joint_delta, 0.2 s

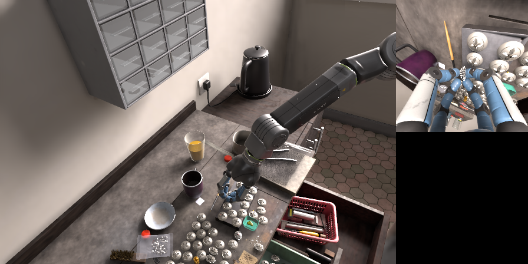R joints -73 -59 -116 91 117 -39 100, 345 -560 825, 38 -30 -87, 59 81 -2, 14, tips 0 -17 146, 15 1 146, 0 13 145, -13 0 145. Camera 744 -301 1515, -57 -49 -66, -58 81 -10

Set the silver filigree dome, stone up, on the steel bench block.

R500501499503498502504496t500502499i498497499m500499500r500500500
